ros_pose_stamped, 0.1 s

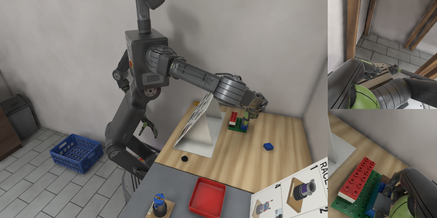R 477 -280 825, -7 6 -100, 64 76 0, 17, tips 17 23 107, 17 65 108, 6 45 63, -10 43 56, -22 42 51. L -9 111 556, -35 -70 -63, -94 27 21, 96, tips 15 12 123, 21 -106 124, 4 -106 125, -12 -107 122, -28 -104 102. Base. Camera -155 -1000 1464, 21 83 -53, 96 -27 -4
right_pose: {position: {x: 0.4769, y: -0.2797, z: 0.8249}, orientation: {x: -0.343, y: -0.938, z: -0.015, w: 0.044}}
right_gripper: {position: 0.0166}
right_thumb: {thumb_x: 0.0167, thumb_y: 0.0235, thumb_z: 0.1072}
right_index: {index_x: 0.0174, index_y: 0.0654, index_z: 0.1081}
right_middle: {middle_x: 0.0061, middle_y: 0.0447, middle_z: 0.0632}
right_ring: {ring_x: -0.0101, ring_y: 0.0431, ring_z: 0.0558}
right_little: {little_x: -0.0219, little_y: 0.0415, little_z: 0.0509}
left_pose: {position: {x: -0.0091, y: 0.1112, z: 0.5562}, orientation: {x: 0.577, y: -0.693, z: 0.174, w: 0.395}}
left_gripper: {position: 0.0960}
left_thumb: {thumb_x: 0.0152, thumb_y: 0.0120, thumb_z: 0.1231}
left_index: {index_x: 0.0211, index_y: -0.1057, index_z: 0.1242}
left_middle: {middle_x: 0.0040, middle_y: -0.1063, middle_z: 0.1253}
left_ring: {ring_x: -0.0125, ring_y: -0.1068, ring_z: 0.1216}
left_little: {little_x: -0.0280, little_y: -0.1044, little_z: 0.1022}
base: {forward: 0.0000, left: 0.0000, turn_left: 0.000}

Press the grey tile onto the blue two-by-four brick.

right_pose: {position: {x: 0.4763, y: -0.2802, z: 0.8195}, orientation: {x: -0.343, y: -0.938, z: -0.014, w: 0.045}}
right_gripper: {position: 0.0016}
right_thumb: {thumb_x: 0.0156, thumb_y: 0.0273, thumb_z: 0.1044}
right_index: {index_x: 0.0188, index_y: 0.0566, index_z: 0.1050}
right_middle: {middle_x: 0.0061, middle_y: 0.0447, middle_z: 0.0631}
right_ring: {ring_x: -0.0102, ring_y: 0.0434, ring_z: 0.0556}
right_little: {little_x: -0.0212, little_y: 0.0408, little_z: 0.0516}
left_pose: {position: {x: -0.0092, y: 0.1112, z: 0.5562}, orientation: {x: 0.577, y: -0.693, z: 0.174, w: 0.395}}
left_thumb: {thumb_x: 0.0150, thumb_y: 0.0119, thumb_z: 0.1231}
left_index: {index_x: 0.0211, index_y: -0.1056, index_z: 0.1242}
left_middle: {middle_x: 0.0039, middle_y: -0.1062, middle_z: 0.1253}
left_ring: {ring_x: -0.0126, ring_y: -0.1069, ring_z: 0.1215}
left_little: {little_x: -0.0281, little_y: -0.1044, little_z: 0.1022}
